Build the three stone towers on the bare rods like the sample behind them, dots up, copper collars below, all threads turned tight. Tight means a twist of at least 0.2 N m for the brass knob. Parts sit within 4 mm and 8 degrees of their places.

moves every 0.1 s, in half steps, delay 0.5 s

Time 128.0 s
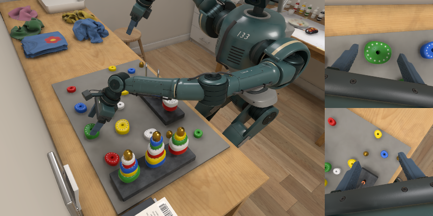C544 R471613496461591509524500597078e518562560 L441662391446583486474500597081e543604379

L500502500
L498514501
L496528500
L495538498
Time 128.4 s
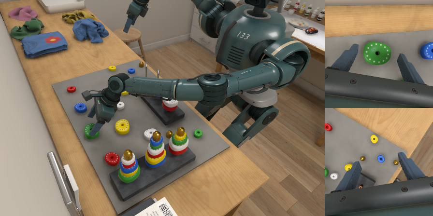C544 R468613500461592510524500597078e518567563 L441662391446583486474500597081e542604379

L496540497
L499530498
L500518500499500498460
L500508500500500500460
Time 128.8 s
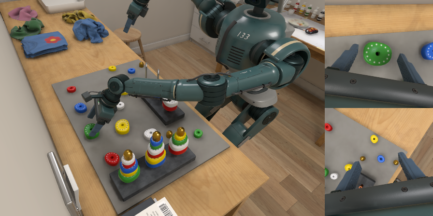C544 R468613500461592510524500597078e518567563 L440664391446583486474500597081e542605380

L500504500500500500460
R500500500 L501502502500500500460
L501502502500500500490
L501502502500500500490
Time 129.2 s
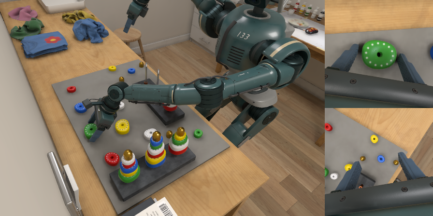C544 R468613500461592510524500597078e518567563 L440671390446583486474500597081e542610382

L501500502500500500490
L502484504
L505462509
L519432531500496500500
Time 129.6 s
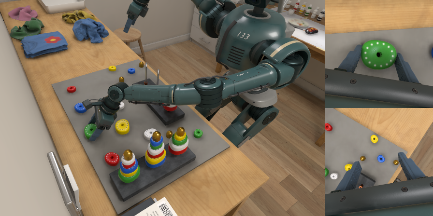C544 R468613500461592510524500597078e518567563 L440671390446583485474500596067e541610383

L538416559500492500500
L552416579500490500500
L559422589500488500500
L563430591500488500500
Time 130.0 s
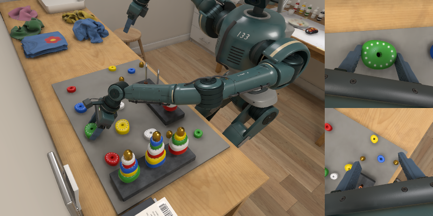C544 R468613500461592510524500597078e518567563 L440669391446583485474500597067e542609382

L563434596500488500500
L565438599499488498500e496446534
L567442600499488498500e493450542
L568446602500486500500e493454549
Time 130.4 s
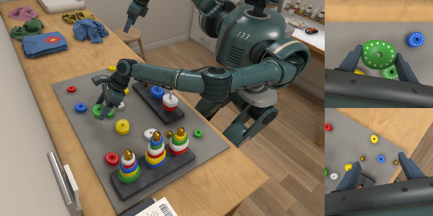C544 R468613500461592510524500597078e518567563 L449653404447583482468500595067e543598378

L567450600502486499500e492460557
L565456595502488499500
L556466583500490500500
L541482560499492498500
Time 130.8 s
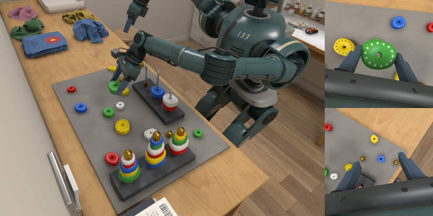C544 R468613500461592510524500597078e518567563 L463640424449583477460500592067e543587382

L525494539
L511500517500498500500
L503500505
hold
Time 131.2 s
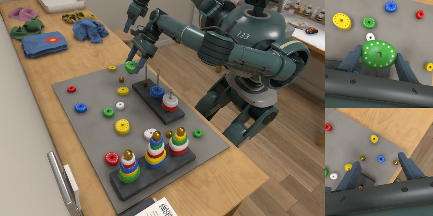C544 R468613500461592510524500597078e518567563 L477630445451583473451500587067e542578393

hold
L508502507502500499500
L518504517501500497500
L529506528503500496500
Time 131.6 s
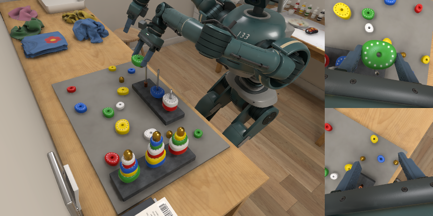C544 R468613500461592510524500597078e518566563 L482629452452583471448500586067e541576400

L531506533503500496500
L528510526503500496500
L518512517
L509516509501500497500
L504520503
